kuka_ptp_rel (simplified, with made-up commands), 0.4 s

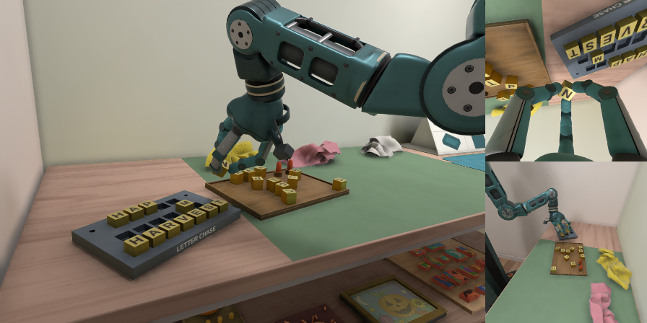R joints -13 7 105 -26 -112 -35, 494 37 96, 56 5 -83, 57 70 43, 21, tips 0 -16 152, 17 10 152, -17 10 152. Torso joints 751. Camera 109 419 248, 64 -72 -26, -73 -68 6

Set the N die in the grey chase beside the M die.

PTP_REL {A1 -2.80, A2 4.70, A3 -6.03, A4 -6.46, A5 -0.36, A6 -14.87}
GRIP(5.5)
SET_middle({middle_x 0.1, middle_y 0.9, middle_z 0.8})
